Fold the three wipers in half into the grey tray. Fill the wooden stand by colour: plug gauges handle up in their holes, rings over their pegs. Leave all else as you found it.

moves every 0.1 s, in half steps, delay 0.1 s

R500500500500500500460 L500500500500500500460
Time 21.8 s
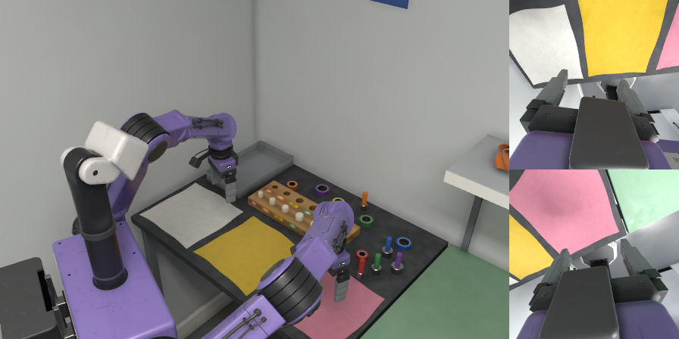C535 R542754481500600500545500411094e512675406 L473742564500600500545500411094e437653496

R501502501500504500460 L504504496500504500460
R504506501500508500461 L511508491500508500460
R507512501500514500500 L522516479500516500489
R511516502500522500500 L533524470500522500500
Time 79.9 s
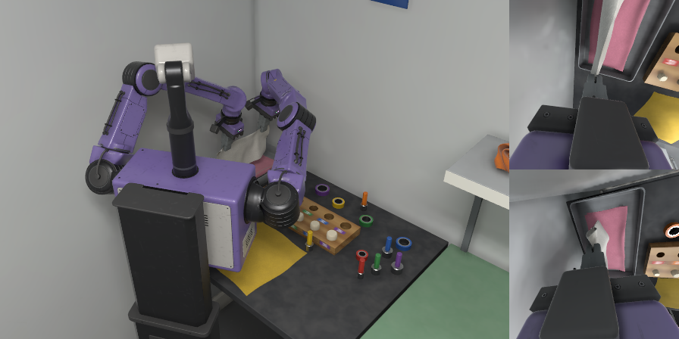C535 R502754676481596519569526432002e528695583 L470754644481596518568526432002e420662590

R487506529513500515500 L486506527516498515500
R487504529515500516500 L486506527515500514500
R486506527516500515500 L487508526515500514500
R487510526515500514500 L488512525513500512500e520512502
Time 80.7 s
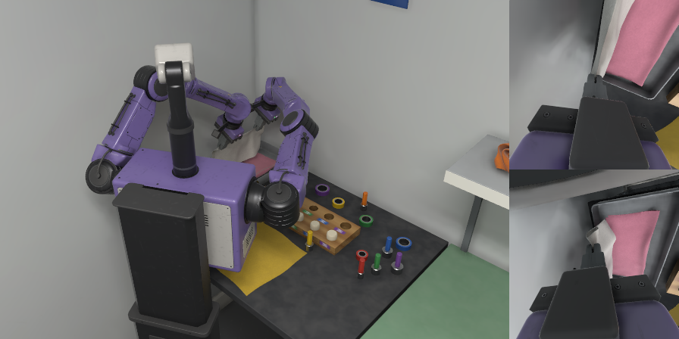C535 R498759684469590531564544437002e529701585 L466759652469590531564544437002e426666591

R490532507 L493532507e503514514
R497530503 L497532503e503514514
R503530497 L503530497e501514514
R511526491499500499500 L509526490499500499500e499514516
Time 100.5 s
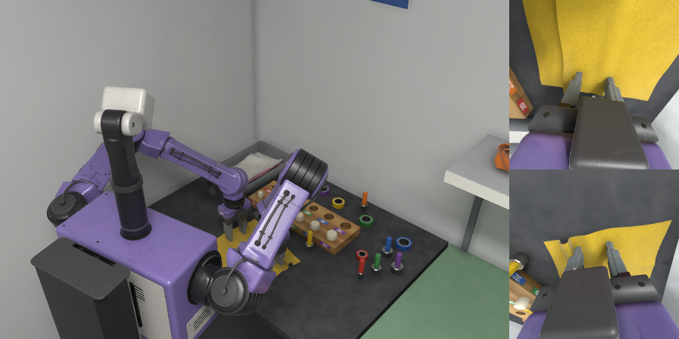C535 R509791534500600500421500438044e524670484 L481791570501600500421500438044e405699574

R500508500 L500508500
R500508500 L500508500
hold
hold
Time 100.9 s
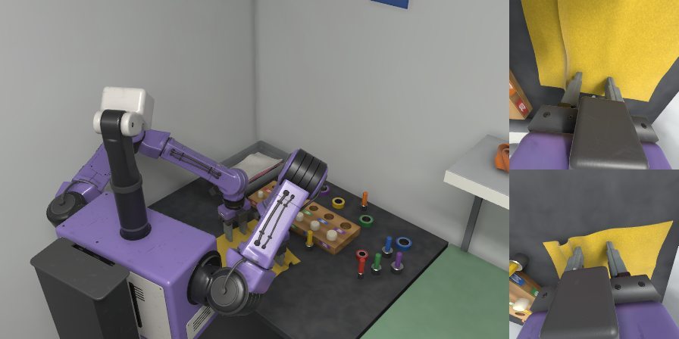C535 R509792534500600500421500438044e524671485 L481792570501600500421500438044e406699574

R500506500500500500492 L500508500500500500492
hold
R500506500501500501492
L501508501500500500492
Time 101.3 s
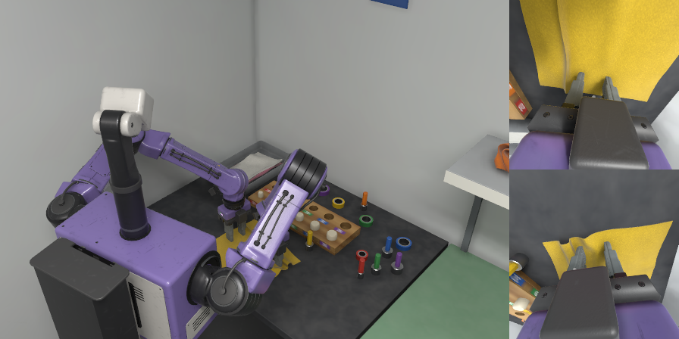C535 R509792534501600500421500438030e524671485 L480792569500600500421500438036e406699573

R501506501500500500492
L501508501500500500492
R503506503500500500492
L501508501499500499492
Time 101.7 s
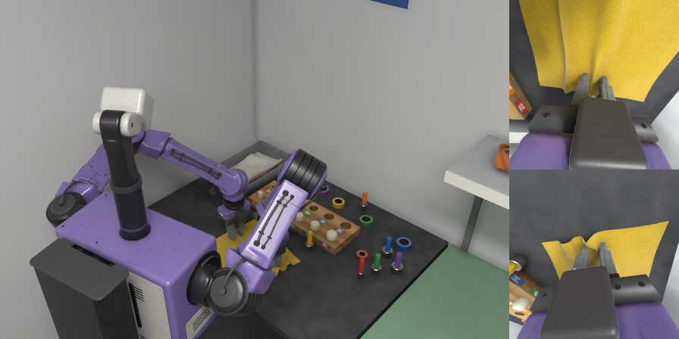C535 R508792534501600500421500438015e524671485 L480792569500600500421500438022e406699573

R503506503500500500493
R503508503500500500500 L501508501499500499493
R501508501500500500497
L501508501500500500497
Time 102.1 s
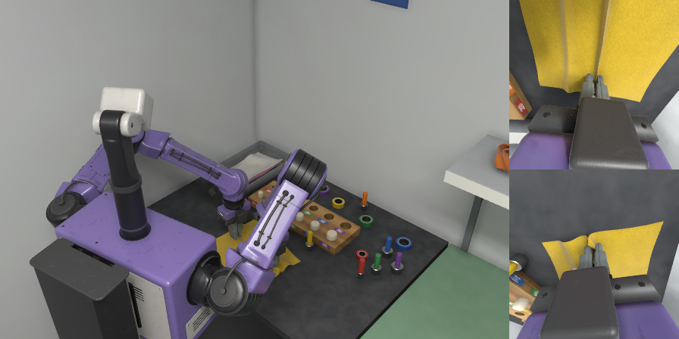C535 R508792534501600500421500438003e524671485 L480792569501600500421500438007e406699574

R504506501500500500497
L501510501500500500497
hold
hold
R503508503 L501508501
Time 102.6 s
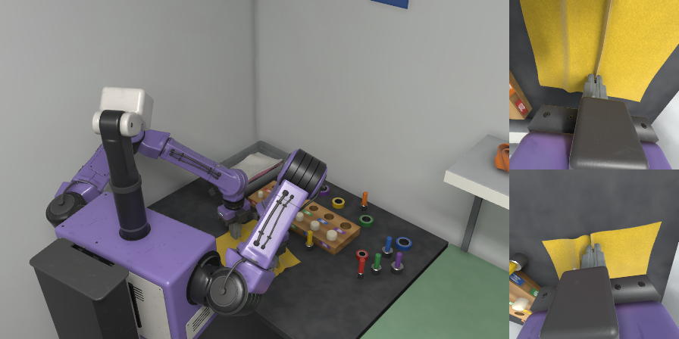C535 R508792534501600500421500438002e524671485 L480792569501600500421501438002e406699573

hold
hold
L501510501
R504506501
hold
hold
R504508501 L501508501
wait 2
R504500501 L501500501
R504490501 L501492501
R501476501 L500476503
R500460500 L499460501
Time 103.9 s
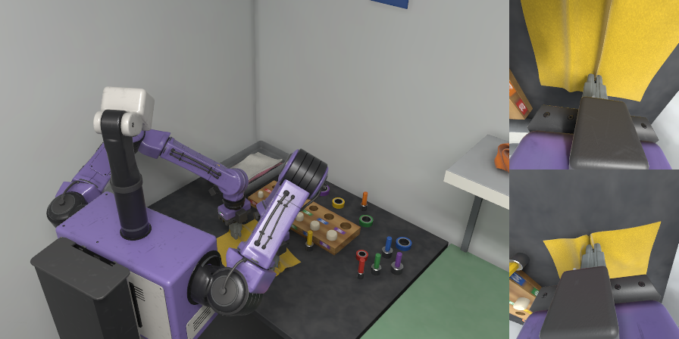C535 R509790534500600500421500438002e524670484 L481791570501600500421500438002e405698573

R497446497 L496444499
R497436497 L497436497
R500434497 L499434499e486470495
R500434497499500501500 L500432500e486472495
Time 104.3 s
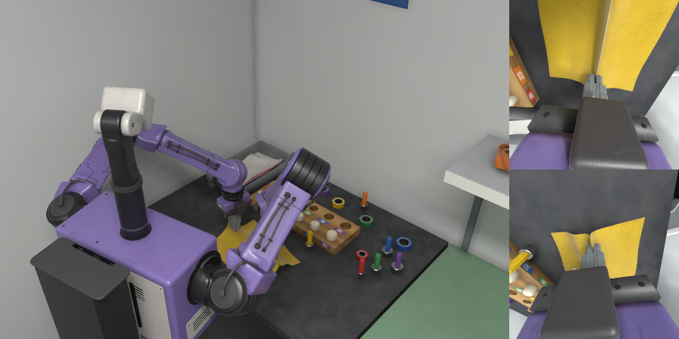C535 R509780534501600500421501438002e525665477 L480781569501600500421501438002e403692572

R499434499 L499432501
R500434500e494476462 L497434500500500503500
R502440504500498500500 L496438502500498503500
R505446510500496500500 L494446503501494501500
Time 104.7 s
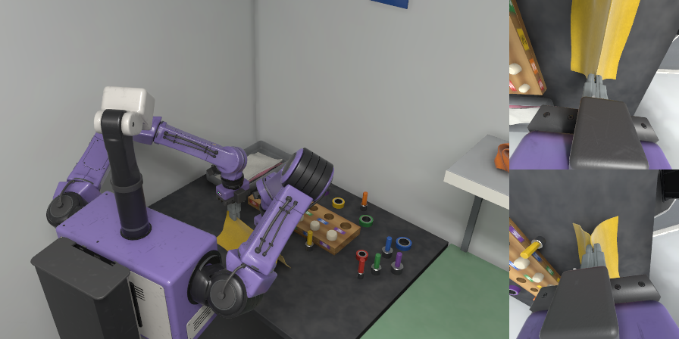C535 R509769534500600500422500438002e524661471 L480770569500600500421500438002e400687571

R508458518503486500500 L496458507503484500500
R514468526506476500500 L493468510506476500500
R518476533507470498500 L492478512507470498500
R520482540507468498500 L489482512508468500500
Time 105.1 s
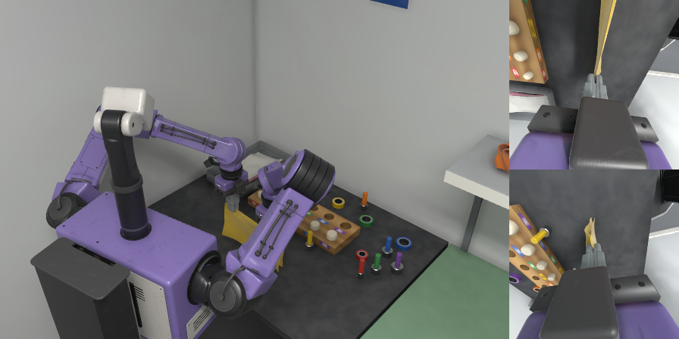C535 R510763538500600503429502430002e526661468 L479763571500600502429502430002e399682569

R520484543508466497500 L489484512508466500500
R520486546508466497500 L489484509508466500500e493478490
R523486549510466498500 L490484507508466497500
R522486550508466500500 L489486506508466497500
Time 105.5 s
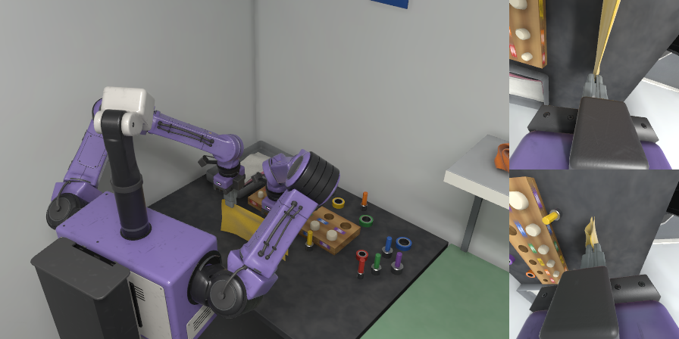C535 R514761545500600507444506417002e528663470 L477761572500600507444506417002e398678567

R522486550508466500500 L489486506507466498500
R520486552508466497500e505516518 L489486503508466500500
R518486554508468497500e502516521 L492486500508466500500
R516486556508468497500e504518522 L491486498508466500500
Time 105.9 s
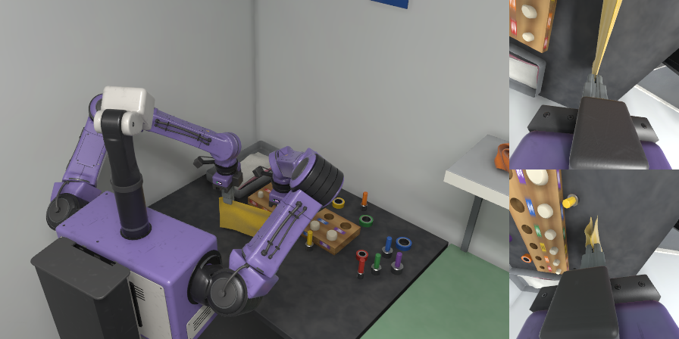C535 R517758554499599512461510408002e530666473 L476758573500599512462511408002e397674564

R515486557510466498500e505522524 L493486499508466500500
R514484559510466498500 L494484497507466498500
R514486559510466498500 L497486497507468498500
R511484559510466498500 L498484496507468498500
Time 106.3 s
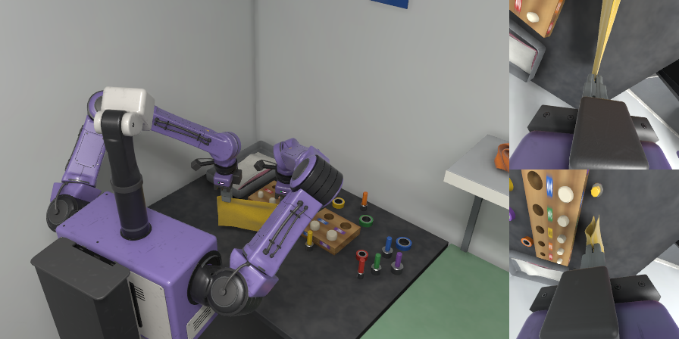C535 R520756564497599516480515403002e531670478 L475756573498599516481515403002e398670561

R508486559510466498500 L500486494508466500500
R507486558508468497500 L501486496508466500500
R504486558508468497500 L504486496508466500500
R502484557507466498500 L506486497508466500500
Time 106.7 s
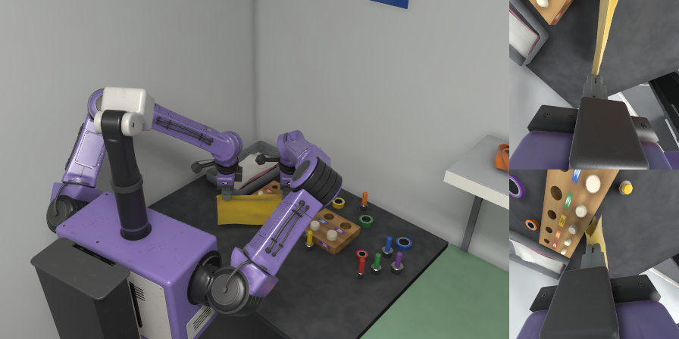C535 R521753574495598520499520402002e531675483 L475753572495598520500520402002e401666556

R501484558510466498500 L506484500507466498500e519486477
R501486555510466498500 L508484500508466497500e520488478
R499486554510466498500 L508484500508468497500
R496484551510466498500 L510486501508466500500
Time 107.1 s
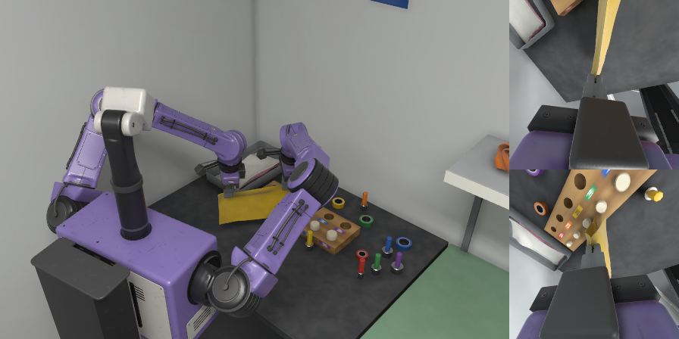C535 R521751583491597523519524405002e530680488 L476751572492597523519525405002e404663552

R496484551510468498500 L510486504508466500500
R496486548508468500500 L510486504508466500500
R498488544507470498500 L512486505507470498500
R496488537507472498500 L509488505507474498500
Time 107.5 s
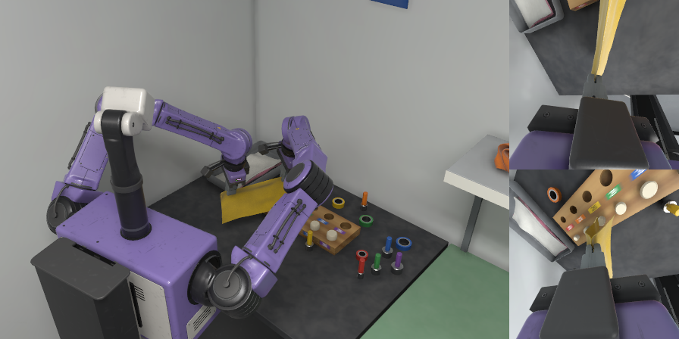C535 R520748591487596525536529411002e527685494 L478748572487596526537529412002e409662547

R495490528507478498500 L506490505504478498500
R497492521504484498500 L504492504504484498500
L503496503503490500500
R499498507501496499500
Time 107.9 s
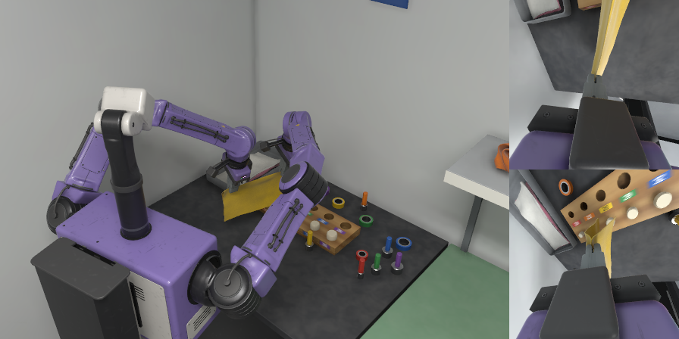C535 R519747595485595526546530417002e525688497 L479747573485595527546531417002e411661544

hold
hold
hold
hold
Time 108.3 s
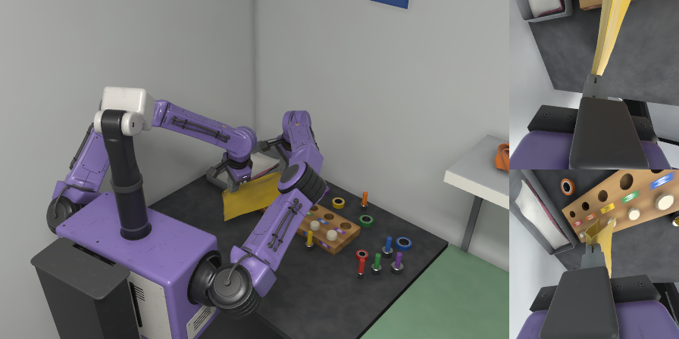C535 R519747596485595527546531417002e525688497 L479747573485595527547531417002e412662544

hold
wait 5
B502500501
B510500507
L500500500 B522500515
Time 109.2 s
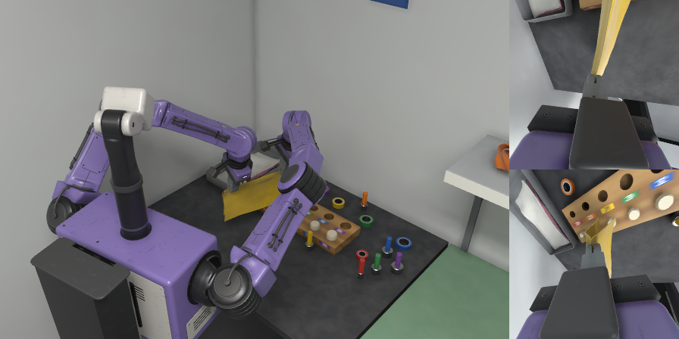C535 R519747596485595527547531417002e526688499 L480747574485595527547531417002e412662546

B536501525
B547502533
L499504510 B556502538
R497504506 B561502539
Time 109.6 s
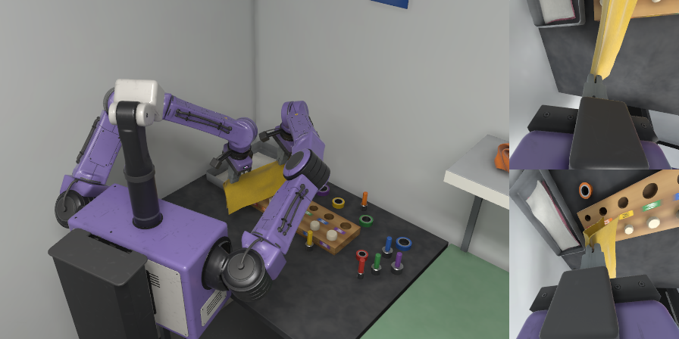C535 R517747617483595525553531421002e531688524 L479747592483595526553531421002e414661560

B563503541
B562503541
B559502537
R500498500 B552502531
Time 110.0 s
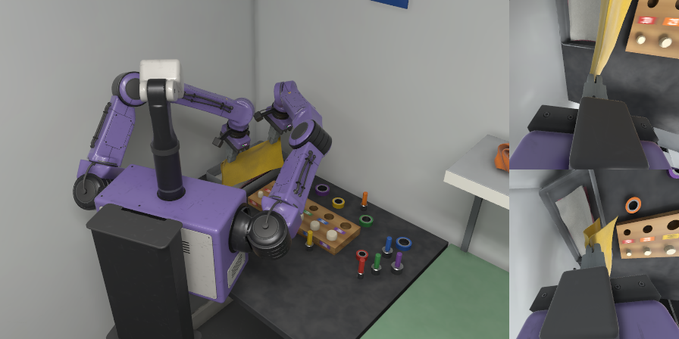C535 R510747651480595523562530428002e535688560 L475747621480595524562531428002e414661582

B542501527
B529501519
R501494493 L500496492 B516501510
hold
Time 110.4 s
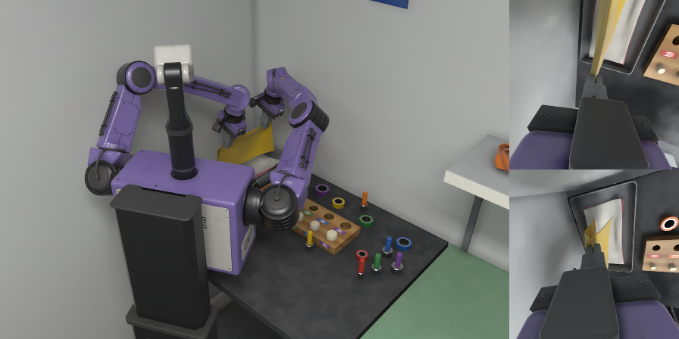C535 R504748671478595521567530432002e535688578 L471747639478595522567531433002e414661592

hold
hold
hold
R500502503
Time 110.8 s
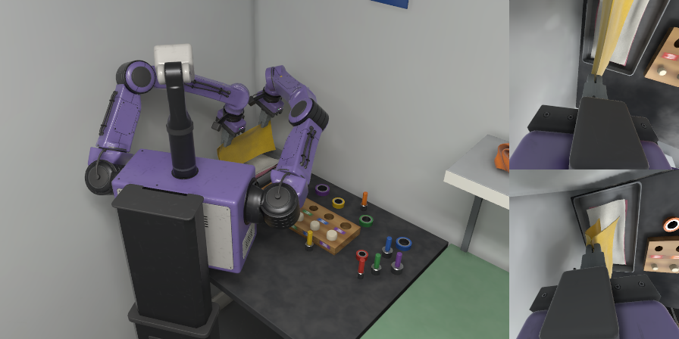C535 R504747671478595522567531432002e536688578 L471747638478595522567531433002e414661592

hold
hold
L500498497
hold
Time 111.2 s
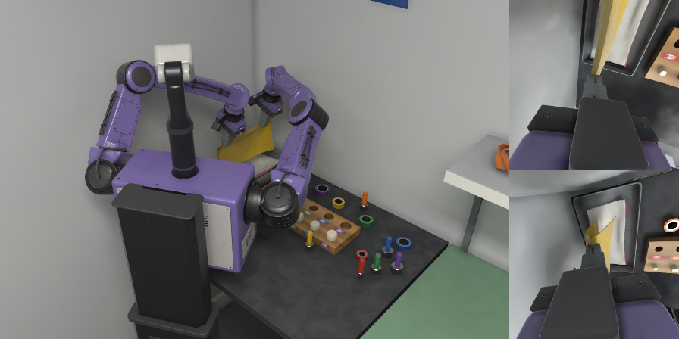C535 R504747671478595522567531432002e536688578 L471747639478595522567531433002e414661592

hold
B500500500
hold
hold
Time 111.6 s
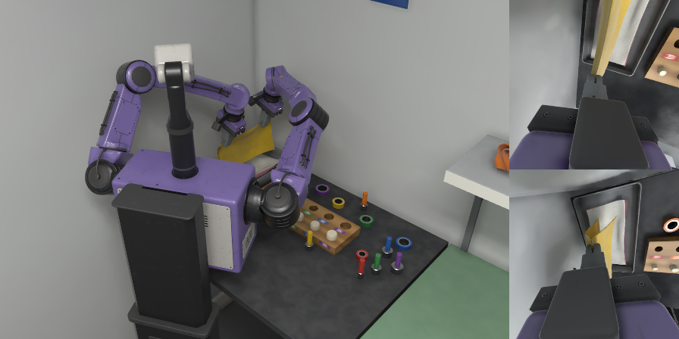C535 R504747671478595522567531432002e536688578 L471747639478595522567531433002e414661592

hold
L500500500
hold
hold
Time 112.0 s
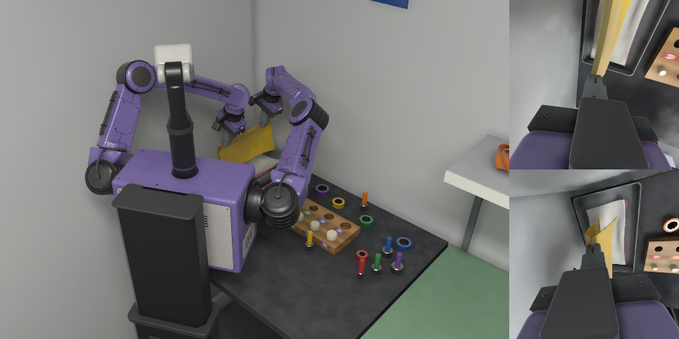C535 R504747671478595522567531432002e536688578 L471747639478595522567531433002e414661592

hold
hold
R496502504501500501500 L497502503501500501500
R493504510503500503500 L496504507503500503500
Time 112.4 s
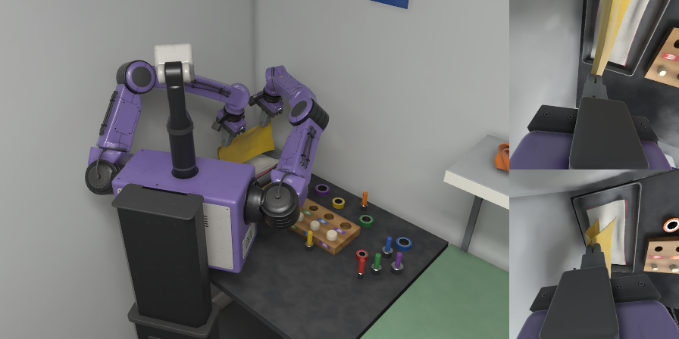C535 R504747671478595522567531432002e536688578 L471747639478595522567531433002e414662592

R489508517506500505500 L493508513506500505500
R485510525509500508500 L491510519509500508500
R480514531512498511500 L487514523510500509500
R477516536513498512500 L486516527510498512500
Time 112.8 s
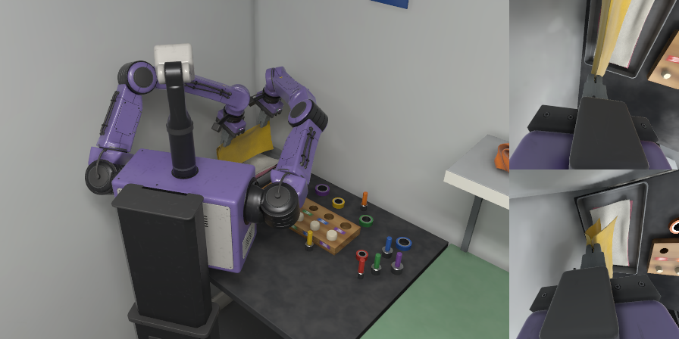C535 R502748674475594524566535433002e535691579 L470748641475593526566536434002e416662592

R476516538513498512500 L484516529512498514500
R475518539513500512500 L484518529512498514500
R476518538513500512500 L484516529515500514500
R476518538515500514500 L486518527513500512500
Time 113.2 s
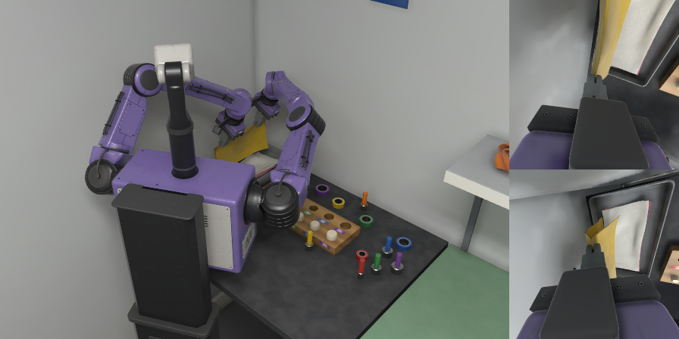C535 R498751680468590531564544437002e533696582 L468751646468590531564545437002e421664592

R477518536515500514500 L486518527515500514500
R479522535515500514500 L487520526513500512500
R480526531513500512500 L488526522512500511500
R483530525512500511500 L489530517510500509500e523518505
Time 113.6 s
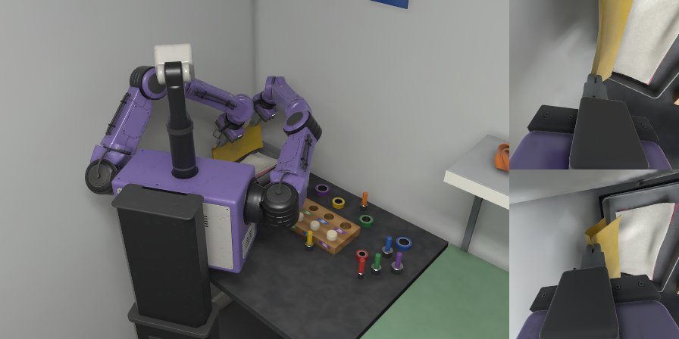C535 R494755686462584537560554441002e532702584 L465755651462584538560554441002e425666592

R485530519510500509500 L492530512509500508500e519520509
R489530515507500507500 L495530509509500508500e515522514
R492524512506500505500 L497524506e508520515
R493520507504500504500 L497518503504500504500e503516514
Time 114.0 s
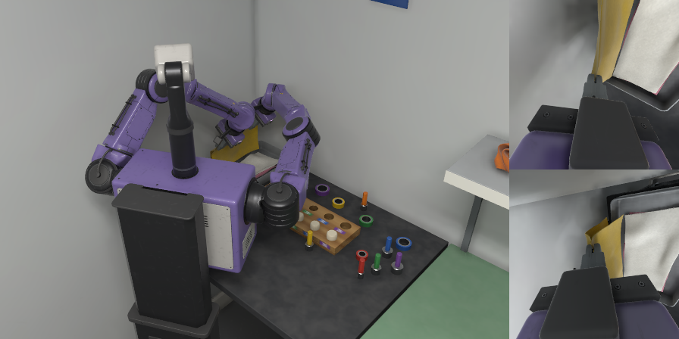C535 R492760689457580541557560444002e531707584 L464760653458580542557560444002e428670594

L499512501e500510511
hold
hold
R500500500
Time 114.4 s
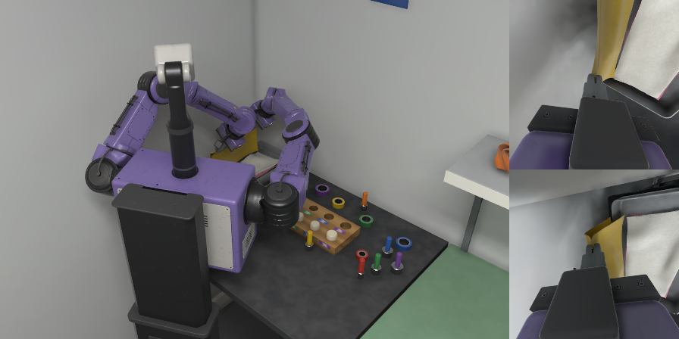C535 R491762690456579543556561444002e531708585 L464762653457579543556561445002e428671595

hold
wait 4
R501502499 L499502499
R503506497 L500504497
R508510494500500497500 L501510496
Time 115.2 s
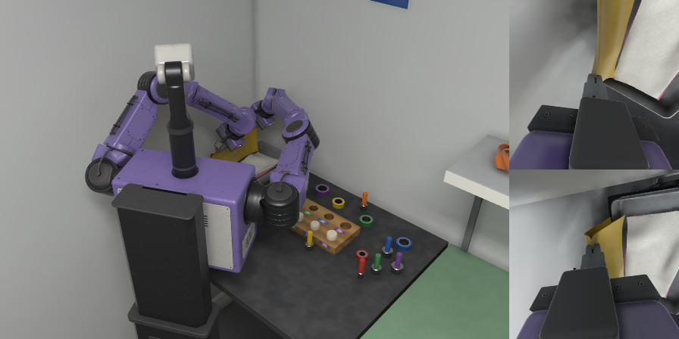C535 R491762690456579543556561445002e532708584 L464762653457579543556561445002e428671595

R512514490 L503512494497500500500
R518514487497500494500 L505514491494498497500
R521516484494500495500 L508514491494498495500
R522514479493500493500 L511514488493500493500
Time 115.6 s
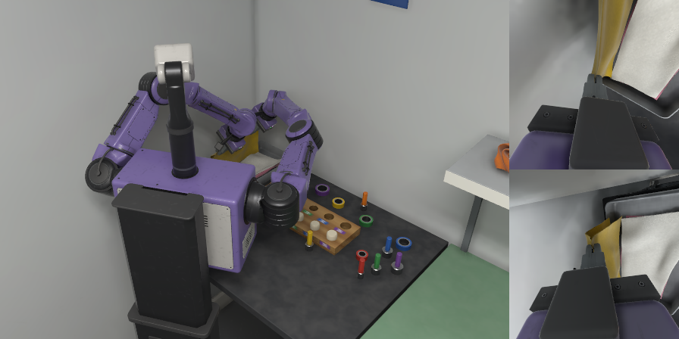C535 R493764688458581541558559444002e534708584 L465764652457581541557559444002e428672596

R523514478491500492500 L512512487491500492500
R525512476493500490500 L514512485491500492500
R523512478493500490500 L515512484493500493500
R525512479493500493500 L515514484493500493500
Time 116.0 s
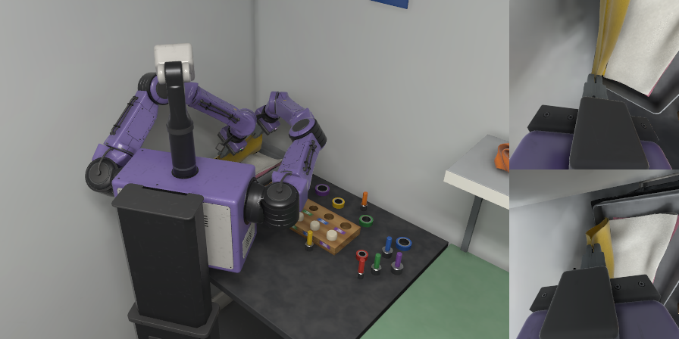C535 R497767684462584538561554441002e537706583 L467766650461584537560554441002e427672597

R525514479493500493500 L516514482493500493500
R523514478493500493500 L516514482494500492500
R523516478493500493500 L516516482494500492500
R522516479493500493500 L516516482493500493500
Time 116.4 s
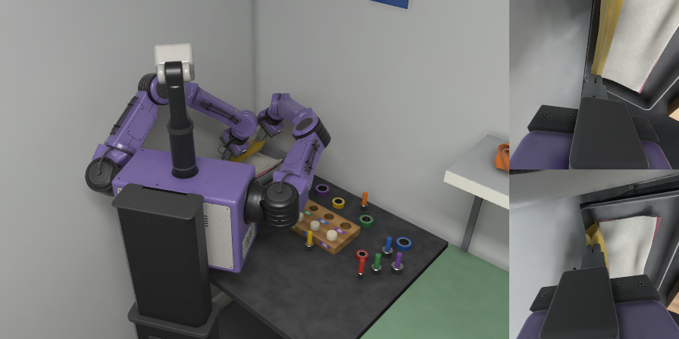C535 R501769680465587534562549439002e539704581 L470769647465587534562549439002e427673598

R522518479494500492500 L518518481493500493500
R520520481494500492500 L519520482493500493500
R520520481494500492500 L518522481493500493500e498514511
R520520481493500493500e503490494 L516522482493500493500
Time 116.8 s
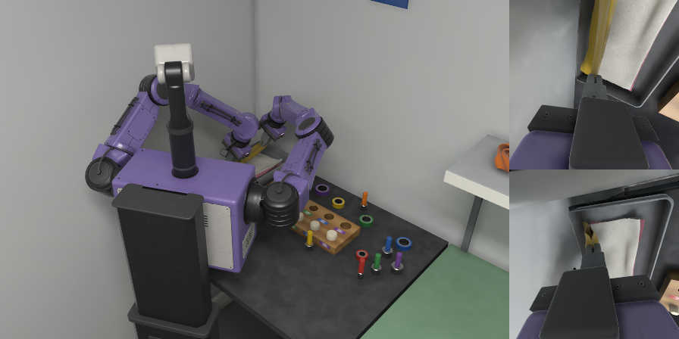C535 R505773677469590531564544437002e541704581 L473772644468590531564544437002e427675599

R518520481494500495500e506494497 L516522482494500495500
R518522481494500495500e504494498 L516522482494500495500
R519524482494500495500e508500494 L516522482494500495500
R518524484494500495500 L516524482
